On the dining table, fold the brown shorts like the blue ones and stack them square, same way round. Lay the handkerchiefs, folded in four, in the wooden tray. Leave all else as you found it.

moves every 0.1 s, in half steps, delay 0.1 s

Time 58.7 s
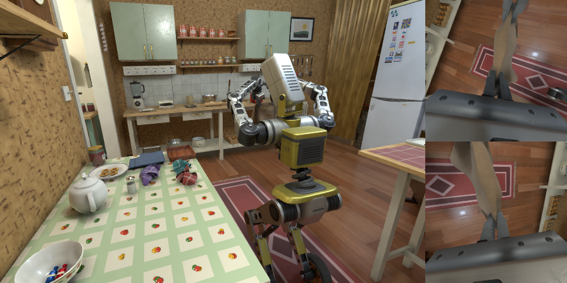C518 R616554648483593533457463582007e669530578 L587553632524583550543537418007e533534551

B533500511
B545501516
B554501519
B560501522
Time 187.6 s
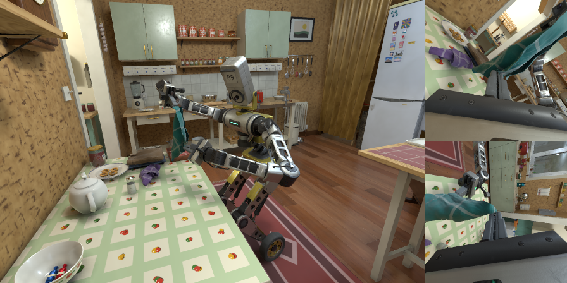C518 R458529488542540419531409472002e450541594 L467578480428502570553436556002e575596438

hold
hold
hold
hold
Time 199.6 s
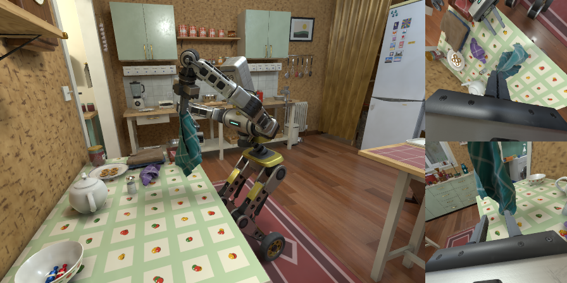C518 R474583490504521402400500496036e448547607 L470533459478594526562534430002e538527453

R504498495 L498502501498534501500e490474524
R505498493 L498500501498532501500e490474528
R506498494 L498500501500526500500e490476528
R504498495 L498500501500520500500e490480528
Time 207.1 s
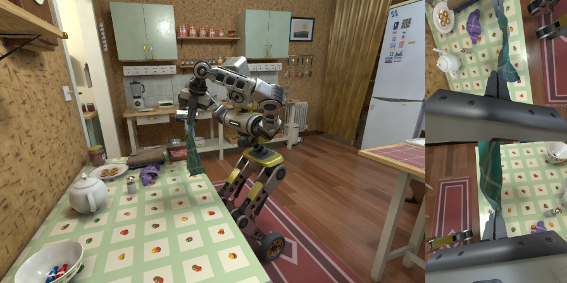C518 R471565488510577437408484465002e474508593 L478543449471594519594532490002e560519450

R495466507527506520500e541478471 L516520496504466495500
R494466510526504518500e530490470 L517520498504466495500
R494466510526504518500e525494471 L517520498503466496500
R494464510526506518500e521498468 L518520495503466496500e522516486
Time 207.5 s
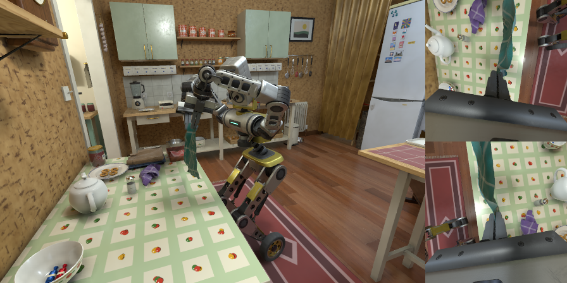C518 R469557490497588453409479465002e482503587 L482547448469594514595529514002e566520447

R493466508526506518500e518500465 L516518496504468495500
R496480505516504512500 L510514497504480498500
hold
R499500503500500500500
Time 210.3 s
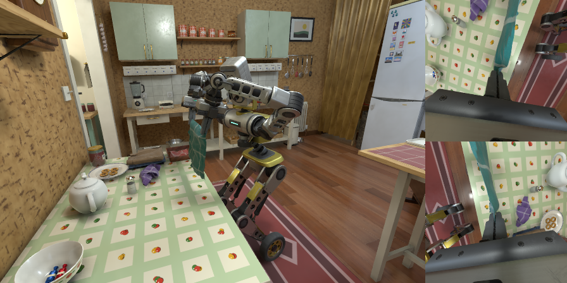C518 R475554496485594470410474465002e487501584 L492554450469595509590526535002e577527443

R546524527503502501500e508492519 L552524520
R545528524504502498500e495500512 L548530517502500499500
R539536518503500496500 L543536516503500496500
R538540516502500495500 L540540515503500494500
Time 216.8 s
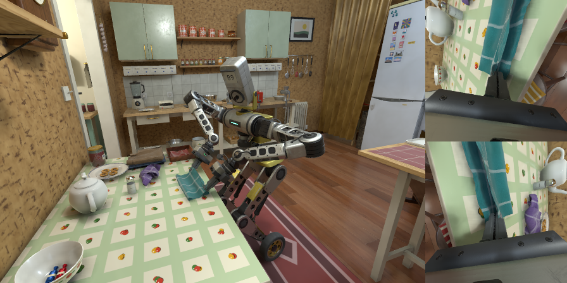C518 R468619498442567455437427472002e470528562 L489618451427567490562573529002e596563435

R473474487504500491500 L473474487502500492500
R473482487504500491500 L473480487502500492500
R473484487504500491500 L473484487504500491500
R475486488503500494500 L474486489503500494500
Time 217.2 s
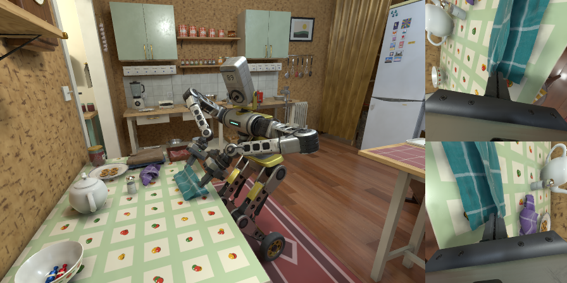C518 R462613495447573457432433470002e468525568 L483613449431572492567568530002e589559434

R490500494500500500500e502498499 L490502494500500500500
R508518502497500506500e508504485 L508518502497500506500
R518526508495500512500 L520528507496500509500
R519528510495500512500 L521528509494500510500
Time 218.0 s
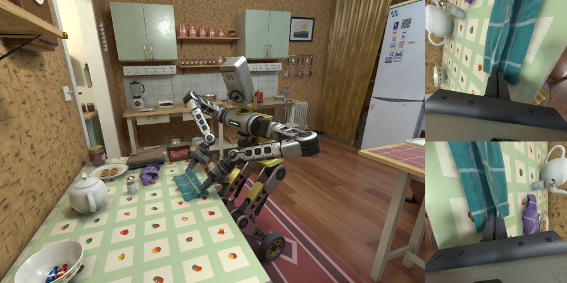C518 R464620496441567455438427472002e469530562 L485620450426567490562573528002e592563434

R501502502
hold
hold
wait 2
R504500503 L505500502
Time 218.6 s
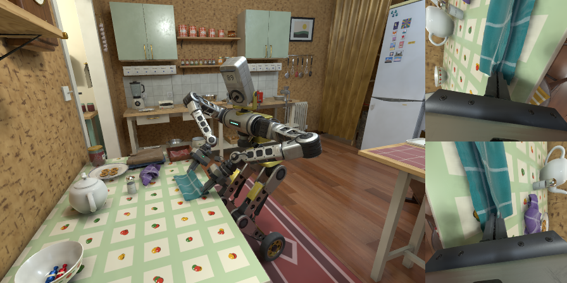C518 R465621497440566455439426472002e469531561 L486621450425566490561574528002e593564434

R506500503498500501510 L508502502498500501510
R505498502498500501508 L504500503498500501508
R499496498500500500508 L497496499500500500508
R494494497 L495492498
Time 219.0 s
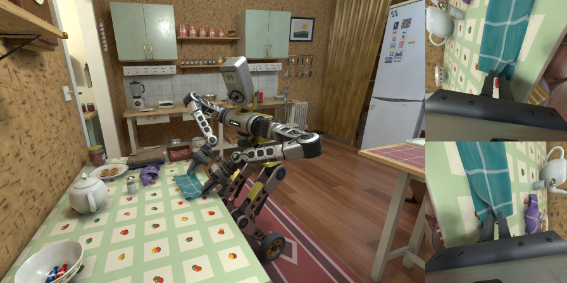C518 R466621497440566454439426473014e470531560 L487621451425565489561575527012e594564435

R494492497 L494492497
hold
R500496500 L500496500
R507492505 L510492501
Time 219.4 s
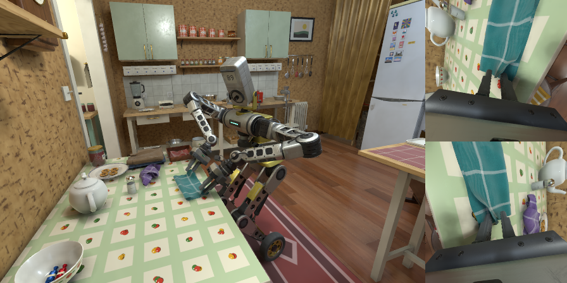C518 R465620497440566454439426473020e469530561 L486620450425565489561574527020e593564434

R514484513 L520484503
R517478516e510478506 L524480503
R517480516e512478505 L522480504
R519480515 L522480504
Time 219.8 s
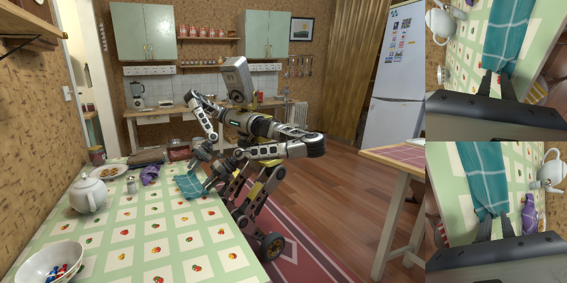C518 R468616499440566454439426473020e470527562 L490616451425565489561574527020e598564436

R518482513 L522482504
R511488508 L513488502
hold
R500500500 L500500500
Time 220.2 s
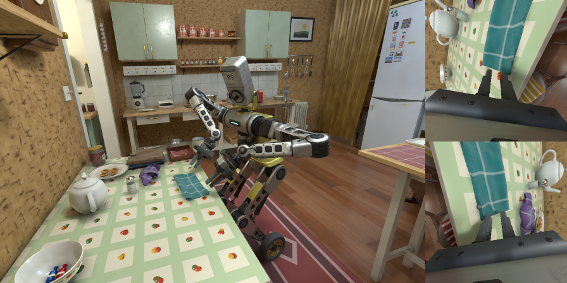C518 R471613501440566454439426473020e472524564 L494613451425565489561575527020e603566438

hold
R500500500500502500500 L502498499
R499496494496512493500 L504494491504502495500
R499492489492524486503 L509488484508504493503
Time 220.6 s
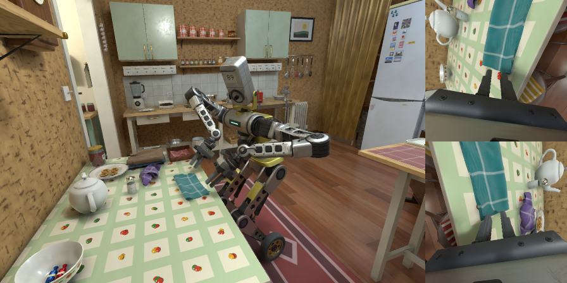C518 R471613501440566455438426474020e472524564 L494613451425566490561574527020e604566438

R498490488491530484500 L510482481508504493500
R500490487491528484500 L510482481510504493500
R500492487491528484500 L511482483510506493500
R500492487491530484503 L513484482510504493500
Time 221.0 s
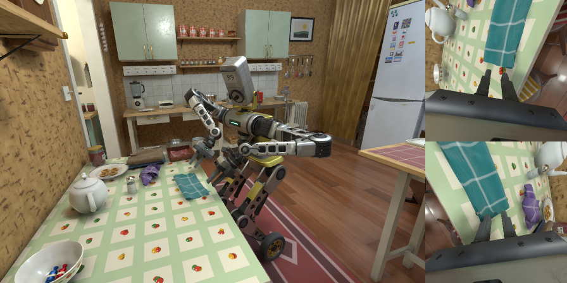C518 R471611498440570463426433493023e471526563 L496609447429570497566568530023e606566439

R500490487493530483500e502504495 L512482480510504493500
R500490487492528481500 L510482481510504493503
R500490487491528482500 L511482483508506493500
R500490487491530484504 L511484483507506492500
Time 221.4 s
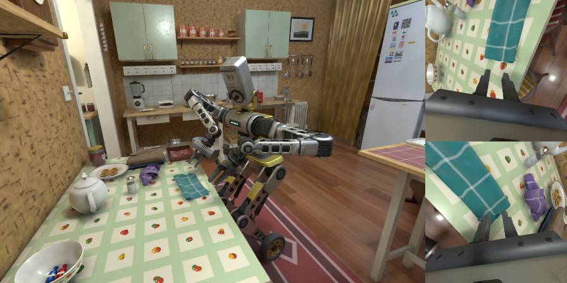C518 R471609496442576471419443513026e471527562 L498605443433574504571563532026e607566440

R501490486491530484500 L512482480509504491500
R501492486491528484500 L511482483510504493503
R499500482491530484500 L511482483510504493500
R499508478491530482503 L512484480510504493500
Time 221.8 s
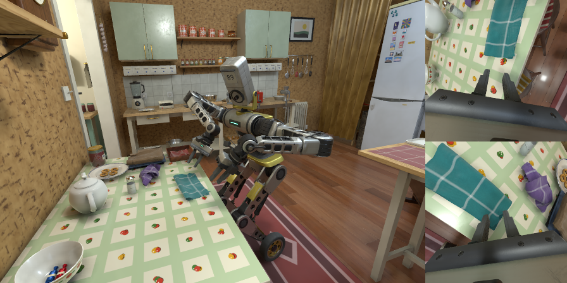C518 R471607493446581479418454535030e470529561 L501602439437577511576556533029e607566440

R500512475491530482500 L512484480510504493500
R500510475491530482500 L511484483508504493500
R499510473491530482500 L506488490504504495500
R497510474491530482504
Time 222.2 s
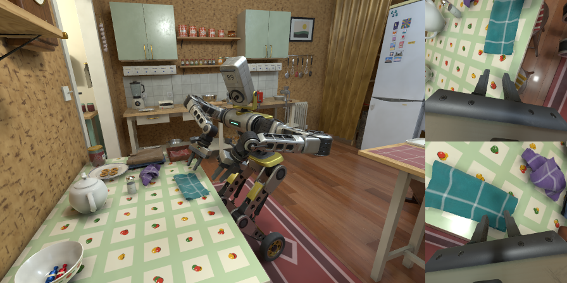C518 R470609487452587484424468556033e470534558 L503598435442579518579550534029e605565439

R500510475491530484500
R500510475491530484500
R501512472491530482500
R499512473491530482503
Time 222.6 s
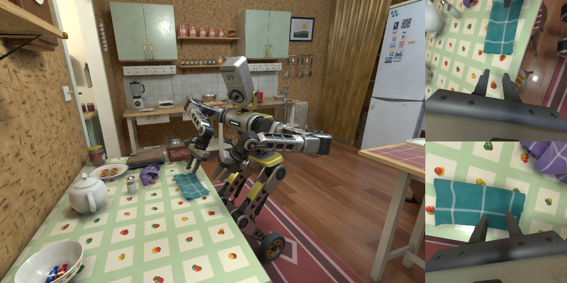C518 R470612482460591488435481574037e470539554 L503598435443580518580550534029e605564439

R499510473491530482500
R499510473491530482500
R501510472491530482500
R500512475491528484500
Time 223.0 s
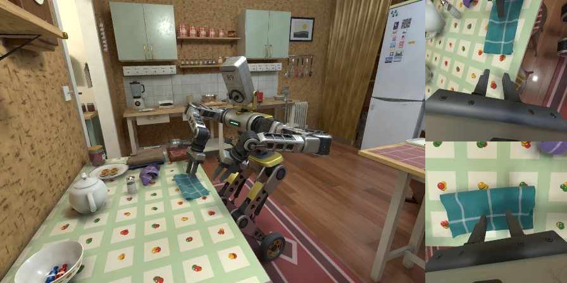C518 R470614476470595490452494588040e471545551 L503598435442580518580550534029e605564439

R499520482495518491500
R499532489
R498536492
R499536494
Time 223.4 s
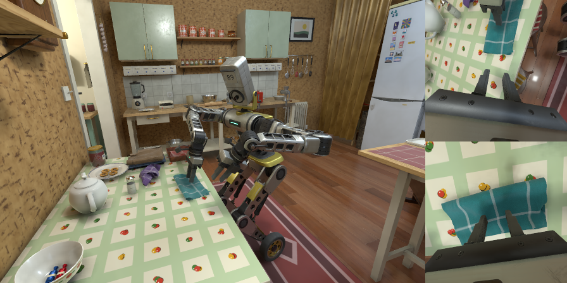C518 R470619472475596490462499592040e472550548 L503598435442580518580550534029e605564439

R498526496
R500516500
R500508500
R500508500
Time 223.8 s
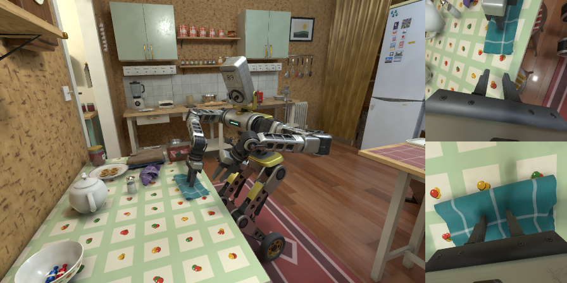C518 R470624472475596490462500592040e473553546 L503598435442580518580550534029e605564439

hold
hold
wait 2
R500504500500500500495
hold
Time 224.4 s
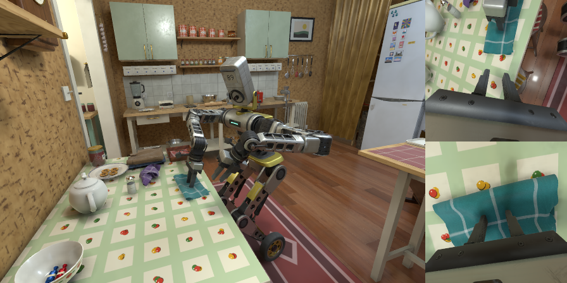C518 R470625472474596490461500592040e473554546 L503598435442580518580550534029e605564439

hold
R499504503500500500497
hold
hold
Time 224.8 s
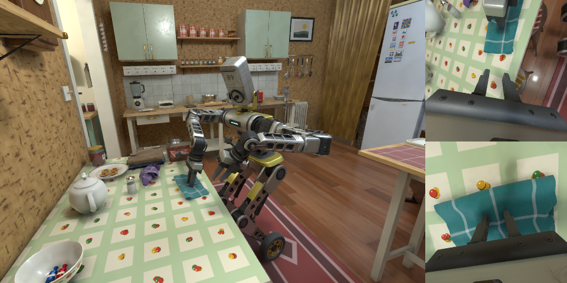C518 R470625472474596489461500592032e473554547 L503598435442580518580550534029e605564439

R500504500502500499497
hold
R500504500500500500497
hold
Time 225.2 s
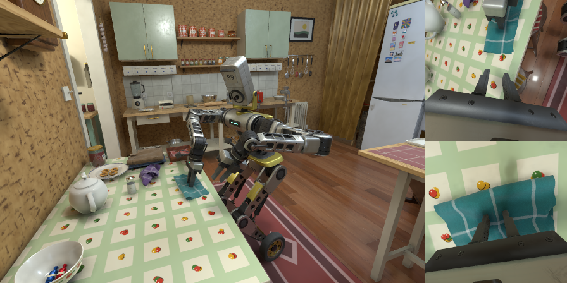C518 R470625472475596490461500592027e473554547 L503598435442580518580550534029e605564439

hold
R500504500500500500496
hold
hold
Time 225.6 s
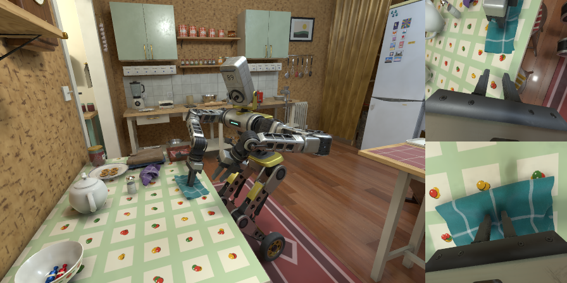C518 R470625472474596489461500592023e473554547 L503598435442580518580550534029e605564439

R500504500502500499494
hold
hold
hold
R500504500500500500494
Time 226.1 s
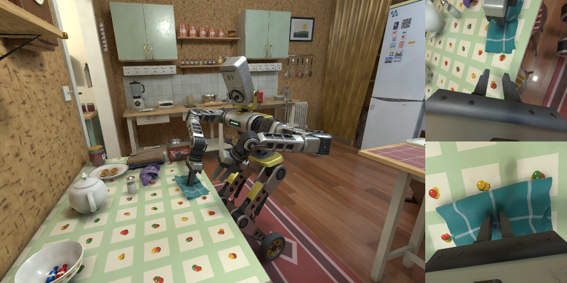C518 R469625472475596490461500592017e473554546 L503598435442580518580550534029e605564439

hold
hold
hold
R500504500500500500497
R500504500500500500504
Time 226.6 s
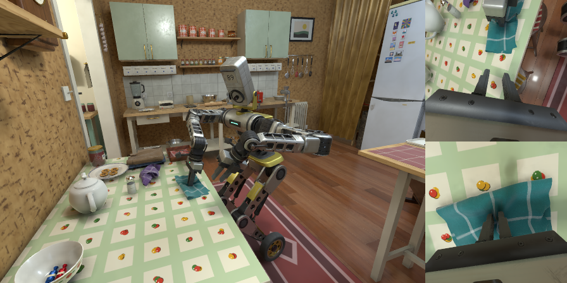C518 R469625472475596490461500592012e473554547 L503598435442580518580550534029e605564439

hold
R500504500500500500490
hold
hold
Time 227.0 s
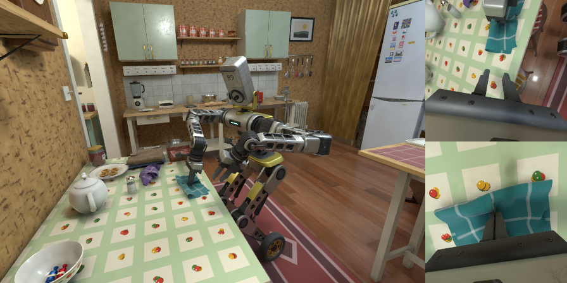C518 R469625472475596489461500592002e473554547 L503598435442580518580550534029e605564439

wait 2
R501504502500500500510
hold
R498502501
hold
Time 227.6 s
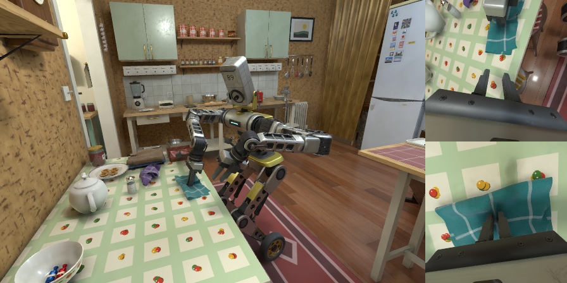C518 R470625472474596489461500592012e473554547 L503598435442580518580550534029e605564439

R500502500502500499508
hold
R500502500500500500500
hold
R500502500500500500508
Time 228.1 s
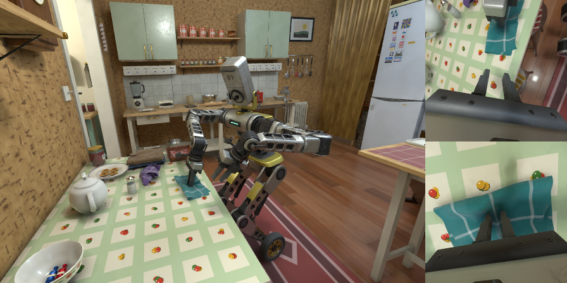C518 R469625472475596490461500592020e473554547 L503598435442580518580550534029e605564439

hold
hold
hold
R500502500500500500508
hold
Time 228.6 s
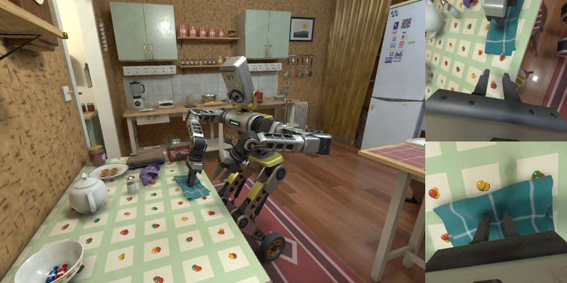C518 R469625472475596490462500592028e473554547 L503598435442580518580550534029e605564439

hold
hold
R500502500500500500509
hold
hold
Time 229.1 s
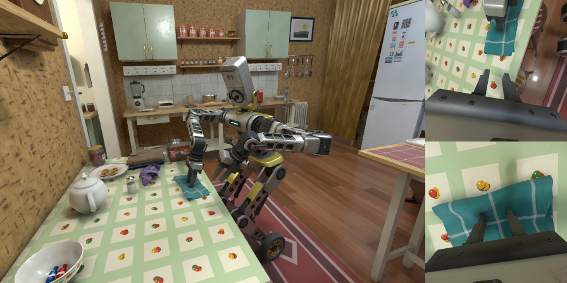C518 R470625472475596490462500592044e473554547 L503598435442580518580550534029e605564439

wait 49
R500496500
R499484503
R497470504
R497464504
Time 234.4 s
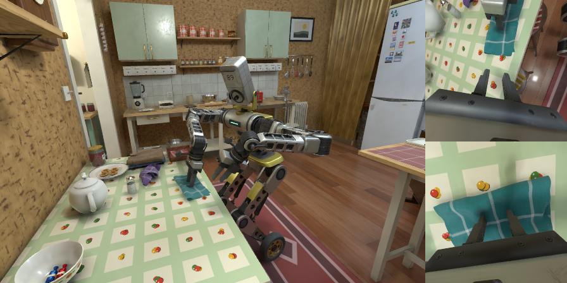C518 R470622472475596490462500592044e472553547 L503598435442580518580550534029e605564439

R493468517501500497497
R483478543505502488500
R474484566507502483494 L500500500
R471486572508502482500
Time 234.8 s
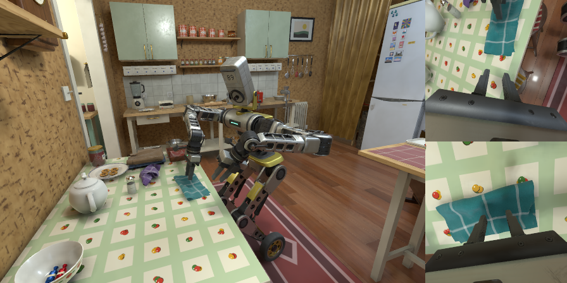C518 R467616479480598492462500593038e469549551 L503598435442580518580550534029e605564439

R474486573508502482500e455486560
R473486572509502479500e460488560
R478490560508502485500
R489494531504502491500
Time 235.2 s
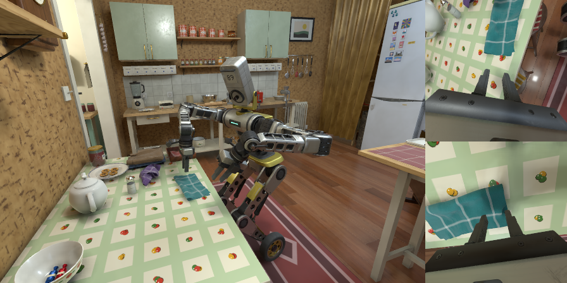C518 R461613494493600497464500593038e459546565 L503598435442580518580550534029e605564439

R498500508501500497497
hold
R500502500
hold
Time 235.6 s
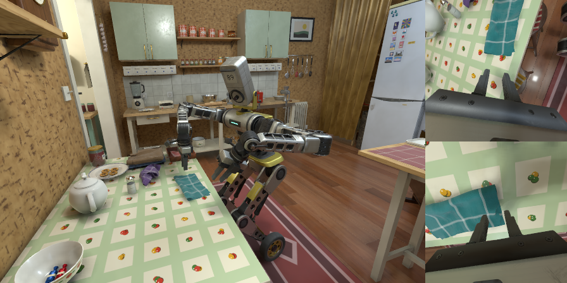C518 R461613496495600498464500593035e457546568 L503598435442580518580550534029e605564439

hold
R497520499501500497500
R494540497499500494500
R494550497498500492500
R494544497496500493500
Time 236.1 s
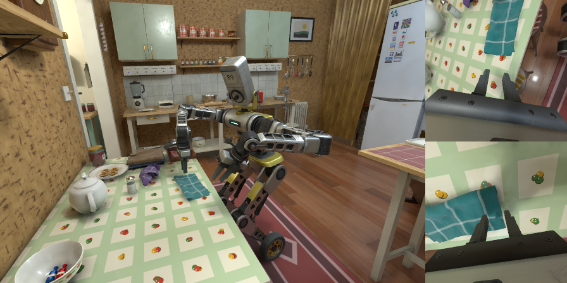C518 R460619496498600497464502593035e456549568 L503598435443580518580550534029e605564439

R496532497497500495500
R497520499
R498512501
R500510500
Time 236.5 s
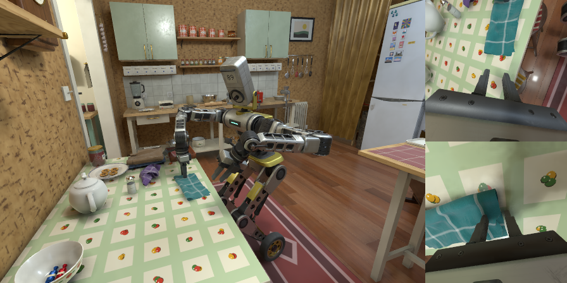C518 R459625496502600496464504593035e455554568 L503598435442580518580550534029e605564439

R500506500
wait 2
R502504499
R503504496500500500495
R503504494
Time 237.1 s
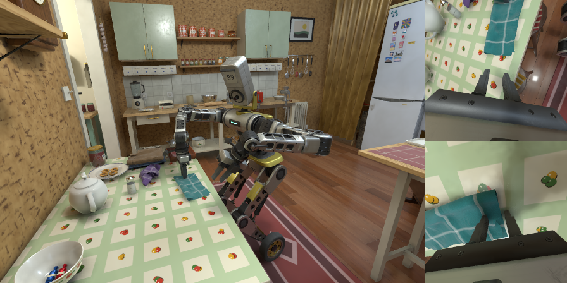C518 R459625496501600496464504593034e455554568 L503598435442580518580550534029e605564439

R505504493499500498494
R504504491
R503504494500500500495
R505504493
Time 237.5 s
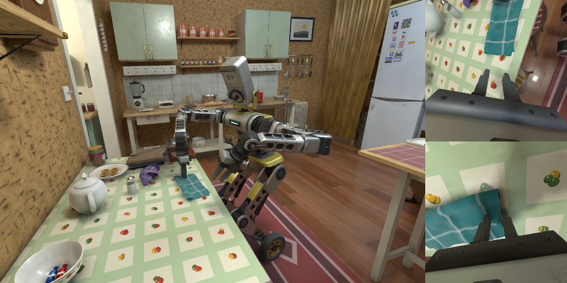C518 R460625494502600496464504593020e455554567 L503598435442580518580550534029e605564439

R503504494500500500495
R502502495
R502502495500500500495
R503502494
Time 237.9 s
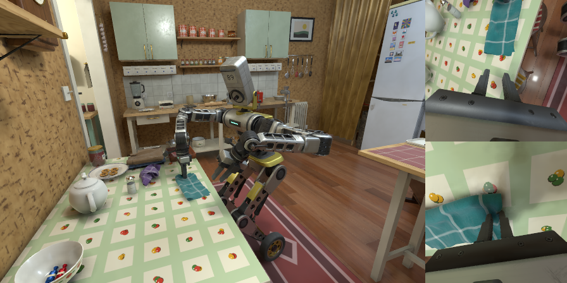C518 R460625493502600496464505593011e456554566 L503598435442580518580550534029e605564439

R504504495500500500497
hold
R500504500502500499503
R500504500502500499497
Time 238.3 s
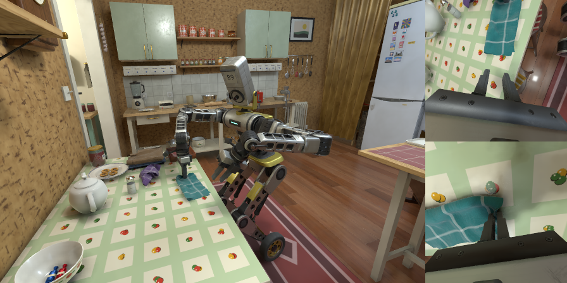C518 R461625492501600495464505593007e457555565 L503598435442580518580550534029e605564439

R502504499500500500497
hold
R500504500500500500504
R501504502500500500495
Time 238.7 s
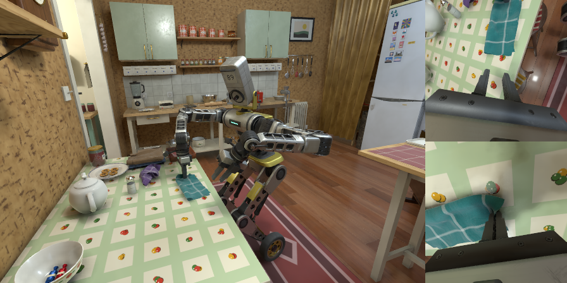C518 R461625492501600496464505593004e457555565 L503598435442580518580550534029e605564439

hold
R500504500
hold
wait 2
R502486504497500499500
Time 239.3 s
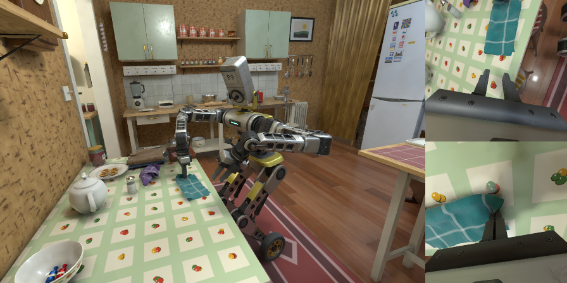C518 R461625492501600495464505593002e457555565 L503598435442580518580550534029e605564439

R501470506494500497500
R499458507491502496500
R499458510489502497500
R499458523488502495500
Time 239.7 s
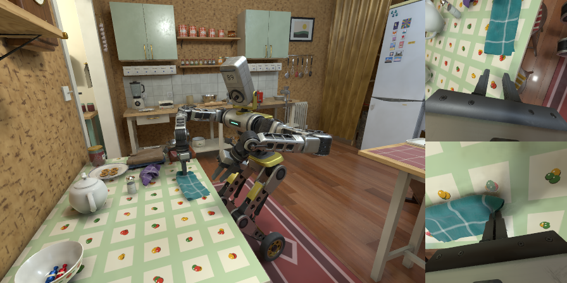C518 R461620493503600491464509593002e455552569 L503598435442580518580550534029e605564439

R497456536486502494500
R496458543486502494500
R496458543486502494500
R496458543486502494500
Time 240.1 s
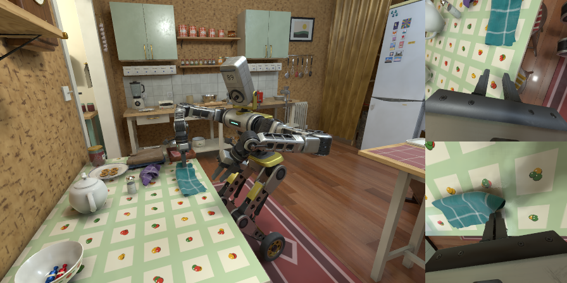C518 R460611500506598481466520592002e451548581 L503598435442580518580550534029e605564439

R495458546486502494500
R491466555488502495500
R484476563491502496500
R481478567491500496500
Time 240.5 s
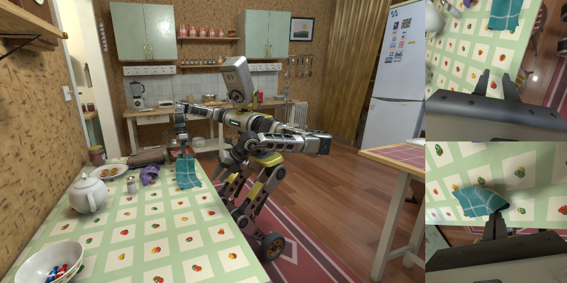C518 R459603510509595471469530590002e448546598 L503598435442580518580550534029e605564439

R481478567494500497500
R482480569494500497500
R482480569491500496500
R481480567491500496500e518508584
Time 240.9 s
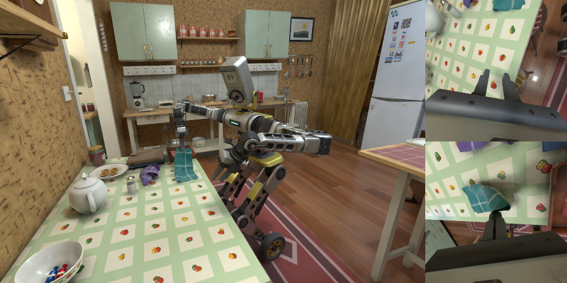C518 R456598525511593465470537588002e448547616 L503598435442580518580550534029e605564439

R481480567492502498500
R481480567492502498500
R482480569494500497500
R480484568496500497500
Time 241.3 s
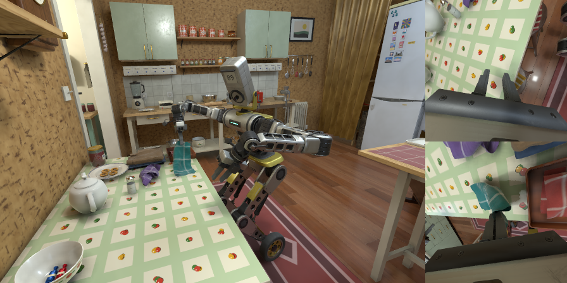C518 R452593539512590458472543586002e453550633 L503598435442580518580550534029e605565439

R479488566
R479492566
R477492567
R477492567
